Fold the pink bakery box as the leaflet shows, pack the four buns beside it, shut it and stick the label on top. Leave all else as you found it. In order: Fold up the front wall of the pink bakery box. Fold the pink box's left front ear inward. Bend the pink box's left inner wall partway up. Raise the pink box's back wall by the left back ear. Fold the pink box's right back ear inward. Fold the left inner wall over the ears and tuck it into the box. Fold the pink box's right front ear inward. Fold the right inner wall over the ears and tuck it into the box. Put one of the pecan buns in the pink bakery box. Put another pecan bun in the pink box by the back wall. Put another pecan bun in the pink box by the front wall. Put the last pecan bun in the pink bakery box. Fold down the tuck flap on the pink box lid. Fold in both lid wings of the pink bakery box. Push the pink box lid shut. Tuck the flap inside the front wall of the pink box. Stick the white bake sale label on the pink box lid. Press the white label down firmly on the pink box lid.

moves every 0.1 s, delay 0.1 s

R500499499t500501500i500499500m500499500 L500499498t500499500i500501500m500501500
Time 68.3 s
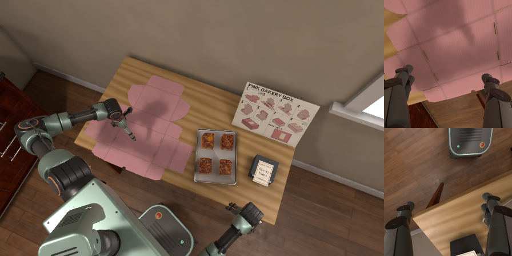C568 R555826269500600500430500571126t500425646i512574647m488574647e499780214 L411821377500600500570500429126t500575645i512426647m488426647e350733336

R486506502507496505500t500509500i500491500m500491500 L511505490497506497500t500491500i500509500m500509500
R465517508517491513500t500512500i500488500m500488500 L530515477492516492500t500488500i500512500m500512500
R450521510524489518500t500511500i500489500m500489500 L545519467489522489500t500489500i500511500m500511500
R447516509526491519500t500508499i500490499m500490499 L550514464489523488500t500492500i500511500m500511500
R446508508528494520500t500507500i500489500m500489500 L552509465490523487500t500493500i500511500m500511500
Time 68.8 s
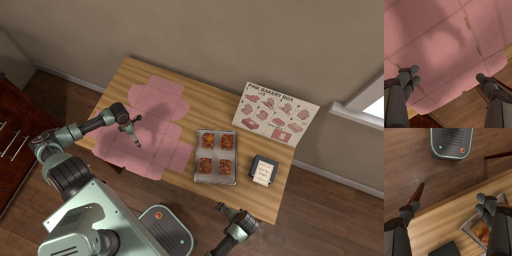C568 R539833274480595523425470558107t500437646i512561647m488561647e496780205 L425827367510599486551483416107t500563646i512439647m488439647e356750328

R447500507529497521500t500506500i500489500m500489500 L553505467491522487500t500494500i500511500m500511500
R453491504528502521500t500506500i500488500m500488500 L552500468492521487500t500494500i500511500m500511500
R458484500528506521500t500507500i500489500m500489500 L553496468493521486500t500494500i500511500m500511500
R467478496526510520500t500508500i500489500m500489500 L552492468494521485500t500493500i500511500m500511500
R475474493525514521500t500508500i500488500m500488500 L554488467494521484500t500492500i500504500m500504500
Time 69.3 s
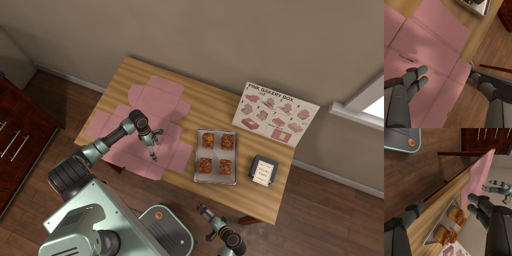C568 R513829277452559565446422531080t500447646i512544647m488544647e488778186 L454828349524590464507462408081t500553646i512455647m488455647e379771317

R486472489522518521500t500509500i500488500m500488500 L552484467494521484500t500491500i500505500m500505500
R495473485519520521500t500509500i500488500m500488500 L550481468495520484500t500491500i500504500m500504500
R504475481516523520500t500509500i500495500m500495500 L549478468496520484500t500501500i500501500m500501500
R512479478513525520500t500511500i500494500m500494500 L547475468496521483500t500495499i500507499m500507499
R511486482509519515500t500512500 L546472468497521483500i500501500m500501500
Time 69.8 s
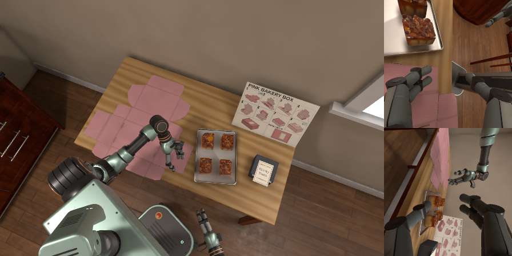C568 R510814271468515594487402512053t500460646i512530647m488530647e481770166 L482819331532578445460458418067t500545646i512461647m488461647e405778308

R505494490505509508500t500501499i500498499m500498499 L545471467497520482500t500496500
R501498498t500508498i500492498m500492498 L533478476497515486500t500496500i500502500m500502500
Rt500505500i500499500m500499500 L514489490t500498500i500499500m500499500
Rt500508499i500496499m500496499 L501498499t500499500
Rt500514497i500492498m500492498
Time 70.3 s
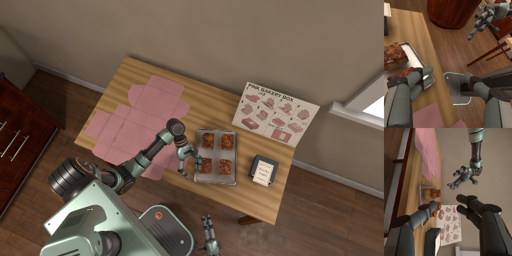C568 R513811267479506598499400506036t500472645i512524646m488524646e479766161 L499808320532568434433467434058t500539645i512464647m488464647e423778303

Rt500500501i500502501m500502501
hold
Rt500493502
R499499499i500503500m500503500 L499499499
hold
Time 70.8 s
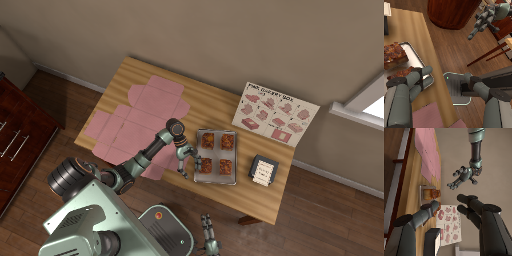C568 R513811267479506598499400506035t500473646i512525647m488525647e479766161 L498808320532568434433467434060t500539646i512463647m488463647e423778303

hold
hold
hold
B500501501
B497507507
B491517517
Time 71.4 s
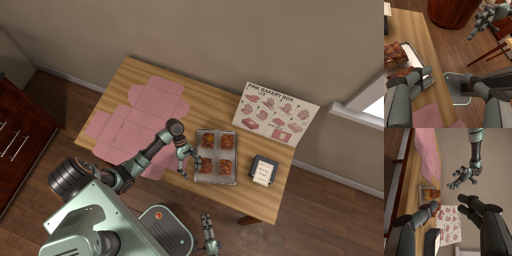C568 R513811268479506597499400506037t500472646i512526646m488526646e478766161 L498808320532568434433467433060t500539646i512463647m488463647e423778303

B484529528
B479538537
B475546546
B471552552
B469556556
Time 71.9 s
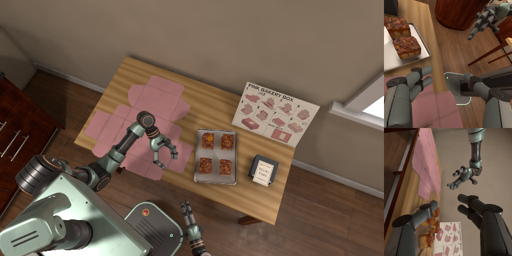C568 R487811283466506594498400506037t500472646i512526646m488526646e468766171 L465808333541568439442467425060t500539646i512463647m488463647e397778306

B468557557
B468555556
B471550551
B475545546
B480537538
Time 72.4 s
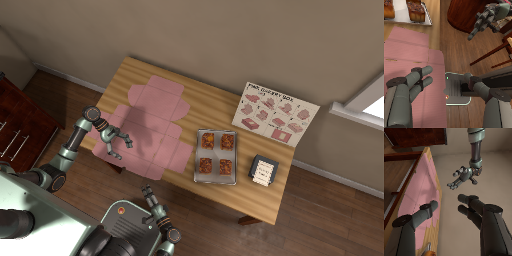C568 R443811299448507585496400506037t500472646i512526646m488526646e448766186 L412808344553567448459467415060t500539646i512463647m488463647e351778304

B485528529
B491516517
R504500499 L504499499
hold
hold
